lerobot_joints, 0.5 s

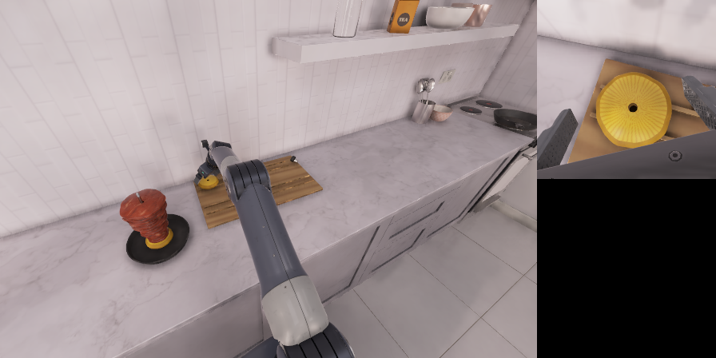R joints 4 72 31 22 45 134, 846 -1 86, 58 22 -79, 47 -88 10, 108. Torso joints 579. Base. Camera 19 114 701, 69 -36 -63, -46 -89 0
{"j1.pos": 4.5, "j2.pos": 71.6, "j3.pos": 30.7, "j4.pos": 22.4, "j5.pos": 44.6, "j6.pos": 133.9, "grip.pos": 98, "t1.pos": 578.7, "forward.pos": 0.0, "left.pos": 0.0, "turn_left.pos": 0.0}

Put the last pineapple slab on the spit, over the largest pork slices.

{"j1.pos": 5.8, "j2.pos": 75.7, "j3.pos": 25.0, "j4.pos": 28.2, "j5.pos": 48.3, "j6.pos": 134.0, "grip.pos": 98, "t1.pos": 578.8, "forward.pos": 0.0, "left.pos": -0.1, "turn_left.pos": 0.0}
